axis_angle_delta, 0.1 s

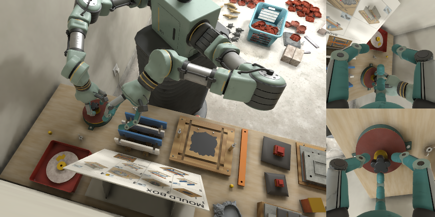R 556 78 75, 0 0 -100, 100 -5 0, 49, tips 0 -32 147, 29 16 146, -28 16 147. L 536 293 271, 82 0 -57, 57 0 82, 52, tips 0 34 147, 30 -17 147, -29 -17 147. Base. Camera 595 621 856, -31 -39 -86, -81 58 3

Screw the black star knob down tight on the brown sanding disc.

right position: 0.1 0.0 0.1; rotation: -0.14 0.12 -0.98 0.1; gripper: 4.1; thumb: 0.0 0.4 0.0; index: -0.6 -0.3 0.0; middle: 0.4 -0.2 0.0
left position: 0.0 0.0 0.0; gripper: 5.2; thumb: 0.0 0.1 0.0; index: 0.1 0.0 0.0; middle: 0.0 0.0 0.0
base: 0.0 0.0 0.0
